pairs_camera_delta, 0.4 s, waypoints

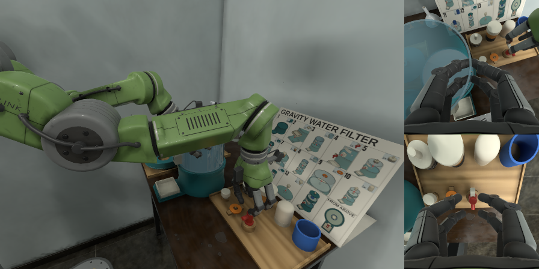R 134 184 492, 10 88 46, 44 38 -81, 28, tips 18 -25 146, 18 20 145, -18 20 145, -18 -20 145. L 4 47 578, 60 67 45, 16 45 -88, 0, tips 19 4 145, 18 -7 145, -18 -7 145, -18 5 145. Base. Camera 471, 1 -91 -42

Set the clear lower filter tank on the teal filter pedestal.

R: position x=+17 y=-5 z=+3 rotation rx=-2.9 ry=-2.4 rz=+5.2 grip=+7 thumb thumb_x=+0 thumb_y=-2 thumb_z=+1 index index_x=+0 index_y=+6 index_z=+1 middle middle_x=+0 middle_y=+6 middle_z=+1 ring ring_x=+0 ring_y=-6 ring_z=+1 | L: position x=+0 y=+7 z=-1 rotation rx=+1.4 ry=-0.1 rz=+0.2 grip=+1 thumb thumb_x=+0 thumb_y=-32 thumb_z=-25 index index_x=+0 index_y=+48 index_z=-44 middle middle_x=+0 middle_y=+48 middle_z=-47 ring ring_x=+0 ring_y=-47 ring_z=-44 | base forward=+0 left=+0 turn_left=+0.0
